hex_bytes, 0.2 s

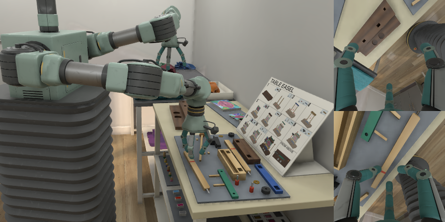R 108 487 940, 1 100 0, -98 0 -19, 43, tips 0 -29 147, 25 15 146, -25 14 146. L 20 257 1447, 0 100 0, -12 0 -99, 142, tips 0 82 147, 71 -41 147, -71 -41 147. Base. Camera 571, 1 33 94, 100 -2 0

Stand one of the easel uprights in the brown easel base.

7F57F99147E77EE7E4B26800800800800800800800800800800800800800800800000800800800800800800800800800800800800
